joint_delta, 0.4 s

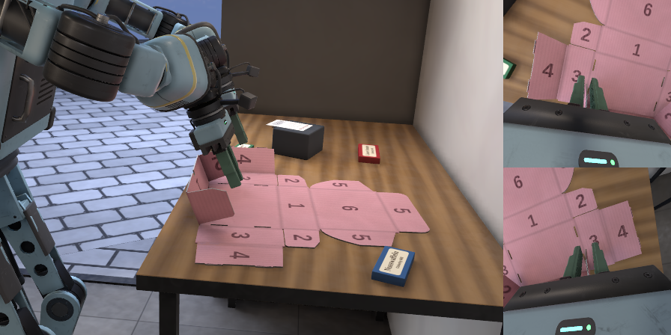R joints 89 35 -97 109 47 -76 87, 489 -139 113, 41 -3 -91, -8 -100 -1, 20. L joints 75 38 -81 110 42 -82 75, 490 151 112, 42 0 -91, 4 -100 1, 12. Torso joints 488. Base. Camera 530 -1164 480, -1 95 -32, 100 3 5

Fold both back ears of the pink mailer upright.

R502457527216728560207487 L537440520207697545248497 B500500500
